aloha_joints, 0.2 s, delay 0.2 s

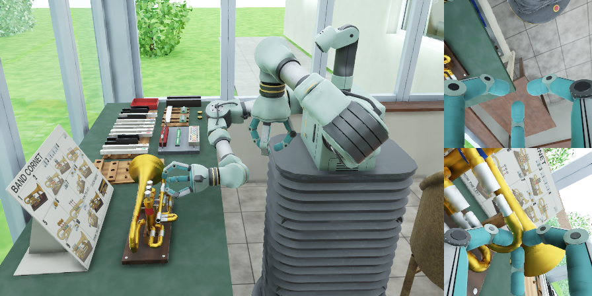R joints 82 0 -115 103 36 -126 -144, 588 83 120, 100 9 -2, 9 -85 53, 14, tips 0 -16 132, 12 7 132, -13 7 132. L joints 145 60 -101 126 -93 130 -148, 284 279 318, 0 0 -100, -98 -18 0, 26, tips 0 21 133, 18 -10 133, -18 -10 133. Torso joints 259. Base. Camera 423 1146 735, -2 -90 -43, -100 2 0
[2.529, 1.046, -1.762, 2.205, -1.619, 2.264, -2.578, 0.18, 0.000, 0.021, 0.133, 0.018, -0.010, 0.133, -0.018, -0.010, 0.133, 1.429, 0.006, -2.011, 1.804, 0.623, -2.202, -2.517, 0.10, 0.000, -0.016, 0.132, 0.012, 0.007, 0.132, -0.013, 0.007, 0.132, 0.259, 0.000, 0.000, 0.000]

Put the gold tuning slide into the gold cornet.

[2.529, 1.046, -1.762, 2.206, -1.618, 2.264, -2.577, 0.18, 0.000, 0.021, 0.133, 0.018, -0.010, 0.132, -0.018, -0.010, 0.133, 1.420, -0.022, -2.004, 1.771, 0.634, -2.211, -2.526, 0.00, 0.000, -0.012, 0.130, 0.011, 0.004, 0.131, -0.012, 0.004, 0.131, 0.259, 0.000, 0.000, 0.000]
